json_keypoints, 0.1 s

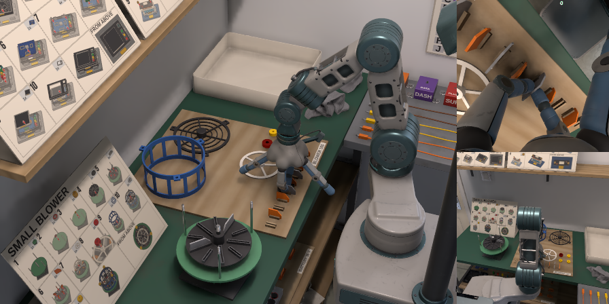R 371 -133 889, 0 1 -100, 0 100 1, 0, tips 0 -10 158, 124 0 138, 0 9 158, -124 0 138. Base. Camera -26 1258 2218, 29 -71 -64, -93 -36 -2
{"arm": {"points": [371.3, -134.4, 1008.9, 371.4, -143.4, 888.8, 371.4, -123.0, 889.1], "thumb": [0.0, -10.0, 157.7], "index": [123.9, 0.0, 138.3], "middle": [0.0, 9.4, 158.0], "ring": [-124.1, 0.0, 138.0]}, "base": [0.0, 0.0, 0.000]}

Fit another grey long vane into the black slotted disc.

{"arm": {"points": [372.2, -132.1, 1023.1, 372.3, -140.8, 903.0, 372.3, -120.8, 903.2], "thumb": [0.0, -7.9, 157.2], "index": [123.1, 0.0, 138.6], "middle": [0.0, 6.0, 155.6], "ring": [-123.2, 0.0, 139.1]}, "base": [0.1, 0.0, 0.000]}
